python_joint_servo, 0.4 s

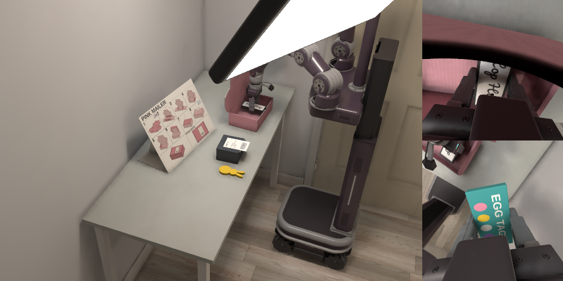R joints 9 4 11 114 0 45 -55, 399 -245 350, 10 -2 -100, 71 -70 8, 56. L joints -30 62 17 72 0 29 28, 464 -44 43, 0 0 -100, -4 -100 0, 54. Torso joints 791. Base. Camera -169 2042 1461, 31 -73 -61, -92 -39 0
right.servo_j([0.161, 0.071, 0.195, 1.986, -0.001, 0.788, -0.959])
right.gripper.move(0.056)
left.servo_j([-0.524, 1.074, 0.298, 1.263, -0.001, 0.501, 0.484])
left.gripper.move(0.054)
torso.move(0.791)
base.move(0.000, 0.000, 0.000)

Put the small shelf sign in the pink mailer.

right.gripper.move(0.046)
left.servo_j([-0.525, 1.134, 0.302, 1.221, -0.001, 0.475, 0.485])
left.gripper.move(0.044)
